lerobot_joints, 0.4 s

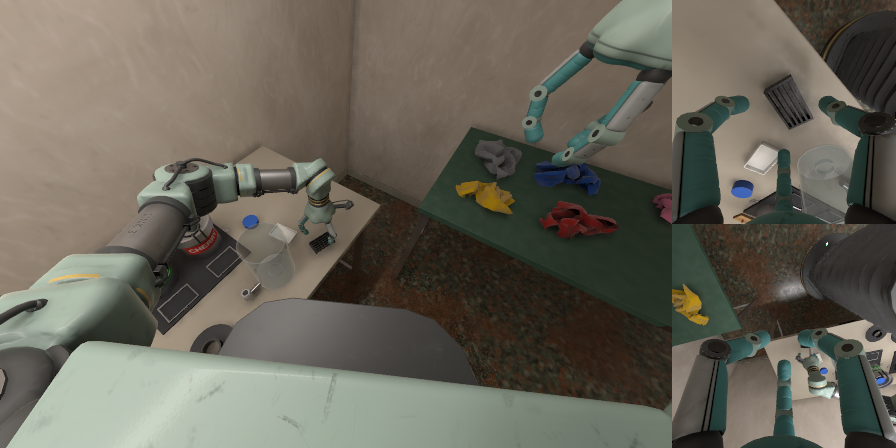R joints -45 130 82 109 -103 133 89, 379 -255 1355, 0 0 -100, -26 97 0, 38, tips 0 -27 147, 24 13 147, -23 14 147. L joints 72 22 -96 82 -132 89 -100, 524 97 897, 0 0 -100, -73 -68 0, 88, tips 0 52 147, 45 -26 147, -45 -26 147. Torso joints 500. Base. Camera 100 5 1525, 58 6 -81, 10 -100 0
{"right_j1.pos": -45.4, "right_j2.pos": 130.4, "right_j3.pos": 82.3, "right_j4.pos": 109.0, "right_j5.pos": -102.7, "right_j6.pos": 132.6, "right_j7.pos": 88.7, "right_grip.pos": 27, "right_thumb_x.pos": 0.0, "right_thumb_y.pos": -26.8, "right_thumb_z.pos": 146.7, "right_index_x.pos": 23.6, "right_index_y.pos": 13.1, "right_index_z.pos": 146.9, "right_middle_x.pos": -23.5, "right_middle_y.pos": 13.9, "right_middle_z.pos": 146.8, "left_j1.pos": 72.1, "left_j2.pos": 21.7, "left_j3.pos": -96.3, "left_j4.pos": 82.0, "left_j5.pos": -131.7, "left_j6.pos": 89.4, "left_j7.pos": -100.2, "left_grip.pos": 62, "left_thumb_x.pos": 0.0, "left_thumb_y.pos": 52.0, "left_thumb_z.pos": 146.8, "left_index_x.pos": 45.2, "left_index_y.pos": -25.9, "left_index_z.pos": 146.7, "left_middle_x.pos": -45.0, "left_middle_y.pos": -26.0, "left_middle_z.pos": 146.7, "t1.pos": 499.6, "forward.pos": 0.0, "left.pos": 0.0, "turn_left.pos": 0.0}

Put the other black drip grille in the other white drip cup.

{"right_j1.pos": -45.4, "right_j2.pos": 130.3, "right_j3.pos": 82.3, "right_j4.pos": 109.0, "right_j5.pos": -102.8, "right_j6.pos": 132.6, "right_j7.pos": 88.7, "right_grip.pos": 27, "right_thumb_x.pos": 0.0, "right_thumb_y.pos": -26.9, "right_thumb_z.pos": 146.8, "right_index_x.pos": 23.5, "right_index_y.pos": 13.0, "right_index_z.pos": 147.0, "right_middle_x.pos": -23.1, "right_middle_y.pos": 13.5, "right_middle_z.pos": 146.4, "left_j1.pos": 65.9, "left_j2.pos": 20.7, "left_j3.pos": -95.5, "left_j4.pos": 75.9, "left_j5.pos": -133.8, "left_j6.pos": 84.5, "left_j7.pos": -102.0, "left_grip.pos": 63, "left_thumb_x.pos": 0.0, "left_thumb_y.pos": 51.9, "left_thumb_z.pos": 147.0, "left_index_x.pos": 45.5, "left_index_y.pos": -26.0, "left_index_z.pos": 146.7, "left_middle_x.pos": -45.4, "left_middle_y.pos": -26.1, "left_middle_z.pos": 146.7, "t1.pos": 499.9, "forward.pos": 0.0, "left.pos": 0.0, "turn_left.pos": 0.0}
